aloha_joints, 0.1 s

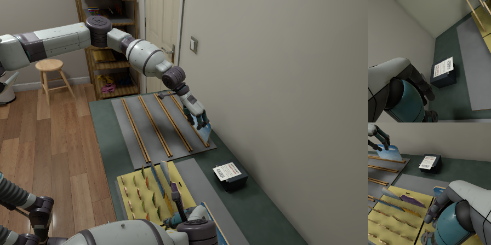R joints 133 49 -131 80 -33 55 172, 747 -279 229, -53 39 -75, 82 46 -34, 19, tips 21 38 153, 30 78 154, 6 78 154. L joints 119 46 -109 87 82 -33 -2, 886 209 209, 23 11 -97, -70 71 -9, 21, tips 21 -37 153, 29 -79 155, 6 -78 154. Torso joints 483. Base. Camera 685 -618 881, 13 77 -62, 99 -10 9
[2.083, 0.798, -1.901, 1.518, 1.440, -0.583, -0.033, 0.17, 0.021, -0.037, 0.153, 0.029, -0.079, 0.155, 0.006, -0.078, 0.154, 2.316, 0.861, -2.293, 1.394, -0.572, 0.964, 3.003, 0.16, 0.021, 0.038, 0.153, 0.030, 0.078, 0.154, 0.006, 0.078, 0.154, 0.483, 0.000, 0.000, 0.000]

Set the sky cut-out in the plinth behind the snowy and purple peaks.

[2.048, 0.814, -1.844, 1.509, 1.122, -0.725, 0.437, 0.18, 0.021, -0.037, 0.153, 0.029, -0.078, 0.155, 0.006, -0.078, 0.154, 2.321, 0.863, -2.293, 1.396, -0.573, 0.965, 3.005, 0.16, 0.022, 0.038, 0.154, 0.030, 0.078, 0.154, 0.006, 0.078, 0.155, 0.482, 0.000, 0.000, 0.000]
